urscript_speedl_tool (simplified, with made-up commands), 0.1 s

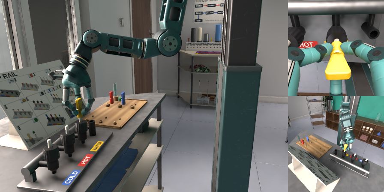R -232 293 818, -2 100 2, 69 0 73, 13, tips 0 -14 151, 14 8 152, -12 7 152. Base. Camera 439, -1 29 96, 100 3 0

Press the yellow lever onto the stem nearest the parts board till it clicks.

speedl(in_tool([0.005, -0.007, 0.047, 0.00, 0.01, 0.09]), a=5)
rq_move(231)
set_thumb([0.000, 0.000, 0.000])
set_index([0.000, 0.000, 0.000])
set_middle([0.000, 0.000, 0.000])
set_base([0.000, 0.000, 0.00])
